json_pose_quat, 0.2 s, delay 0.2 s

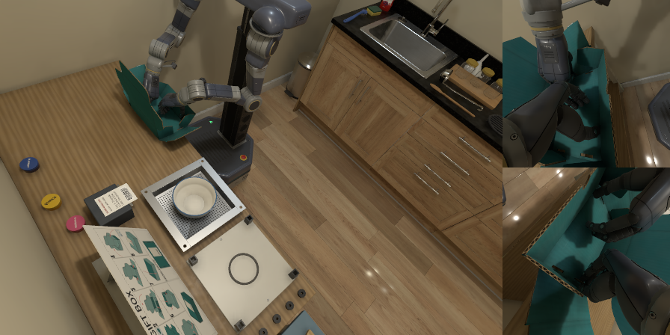R 448 -76 811, 47 -38 -80, 22 93 -31, 0, tips 13 34 124, 20 48 125, 5 50 123, -12 49 121, -28 90 109. L 373 54 809, 0 -1 -100, -42 91 -1, 53, tips 18 -11 125, 21 -78 126, 4 -79 125, -13 -79 122, -27 -81 109. Base. Camera 866 847 1814, -49 -30 -82, -74 64 21
{"right": {"position": [0.448, -0.076, 0.811], "rotation": [0.263, 0.065, 0.945, -0.182], "gripper": 0.000, "thumb": [0.013, 0.034, 0.124], "index": [0.020, 0.048, 0.125], "middle": [0.005, 0.050, 0.123], "ring": [-0.012, 0.049, 0.121], "little": [-0.028, 0.090, 0.109]}, "left": {"position": [0.373, 0.054, 0.809], "rotation": [0.001, -0.214, 0.977, -0.003], "gripper": 0.053, "thumb": [0.018, -0.011, 0.125], "index": [0.021, -0.078, 0.126], "middle": [0.004, -0.079, 0.125], "ring": [-0.013, -0.079, 0.122], "little": [-0.027, -0.081, 0.109]}, "base": [0.000, 0.000, 0.000]}

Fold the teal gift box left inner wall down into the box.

{"right": {"position": [0.450, -0.077, 0.810], "rotation": [0.263, 0.067, 0.944, -0.186], "thumb": [0.017, 0.050, 0.119], "index": [0.019, 0.035, 0.118], "ring": [-0.012, 0.047, 0.120]}, "left": {"position": [0.386, 0.068, 0.859], "rotation": [0.000, -0.194, 0.981, -0.003], "gripper": 0.050, "thumb": [0.016, -0.014, 0.125], "index": [0.021, -0.079, 0.126], "little": [-0.027, -0.082, 0.109]}}
